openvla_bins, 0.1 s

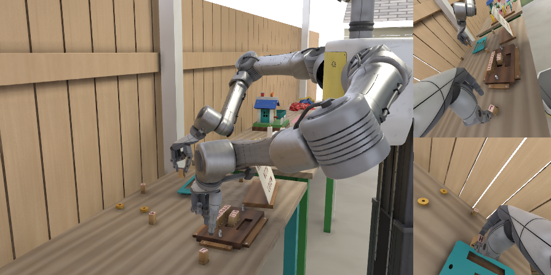R -99 122 1544, 1 98 21, -94 -6 33, 7, tips 16 34 134, 17 65 135, 7 48 68, -11 46 61. L 7 223 1014, 1 98 21, 24 20 -95, 25, tips 14 -22 134, 16 -79 135, 7 -47 80, -11 -43 71. Base. Camera 543, -1 -98 -21

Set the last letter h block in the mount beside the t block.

139 132 107 129 129 129 0 128 128 128 128 128 128 128 128 128 128 128 128 128 128 128 128 128 128 61 128 128 128 128 128 128 128 128 128 128 128 128 128 128 128
